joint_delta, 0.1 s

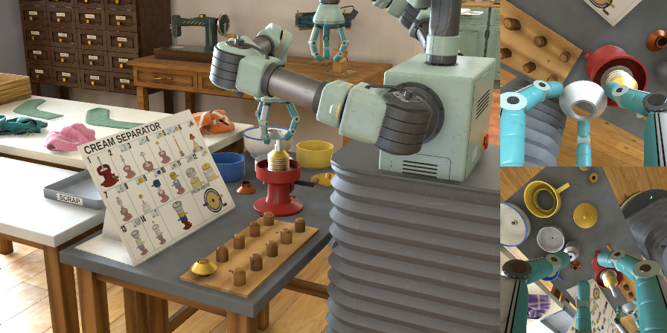R joints 131 60 -103 89 -129 147 34, 438 -411 382, 0 0 -100, -47 88 0, 39, tips 0 -28 146, 24 14 146, -24 14 146. L joints 102 3 -89 89 -114 112 22, 446 -73 224, 0 0 -100, 88 -47 0, 55, tips 0 36 146, 32 -18 146, -30 -17 147. Torso joints 273. Base. Camera -263 1374 675, 45 -84 -32, -88 -47 0

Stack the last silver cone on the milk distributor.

R500500500500500500500501t500500500i501500500m500500500 L521408492357514505447485t500499500i498501500m502501500 B500500500
